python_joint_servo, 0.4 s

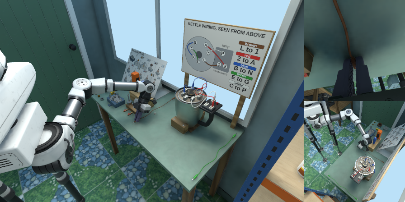R joints -81 100 106 83 66 102 156, 582 337 15, -45 -21 -87, 42 -91 0, 7. Torso joints 562. Base. Camera 503 -428 726, 19 78 -60, 96 -27 -5
arm.servo_j([-1.407, 1.740, 1.854, 1.452, 1.153, 1.785, 2.715])
arm.gripper.move(0.007)
torso.move(0.562)
base.move(0.000, 0.000, 0.000)

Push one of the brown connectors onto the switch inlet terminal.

arm.servo_j([-1.404, 1.783, 1.816, 1.435, 1.124, 1.827, 2.720])
arm.gripper.move(0.000)
